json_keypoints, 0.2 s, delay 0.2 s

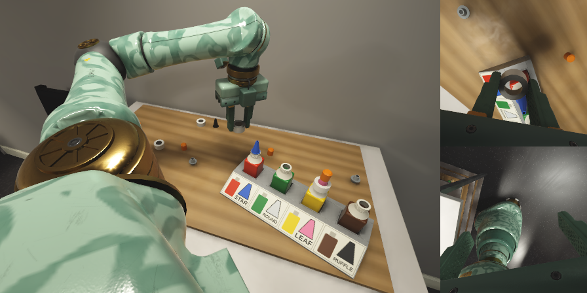R 366 -319 267, 0 1 -100, -22 -98 -1, 110. L 353 446 178, 0 1 -100, 99 -13 0, 34. Base. Head 63 42. Camera 113 75 496, 33 66 -67, 89 -45 0
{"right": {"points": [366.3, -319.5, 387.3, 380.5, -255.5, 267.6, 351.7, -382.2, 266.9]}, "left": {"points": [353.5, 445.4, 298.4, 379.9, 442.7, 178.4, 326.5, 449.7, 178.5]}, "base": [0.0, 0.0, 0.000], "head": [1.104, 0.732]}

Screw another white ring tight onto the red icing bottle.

{"right": {"points": [366.5, -319.8, 387.1, 380.6, -255.7, 267.5, 351.8, -382.4, 266.7]}, "left": {"points": [376.8, 389.5, 300.8, 398.8, 387.4, 180.6, 352.7, 392.7, 181.0]}}
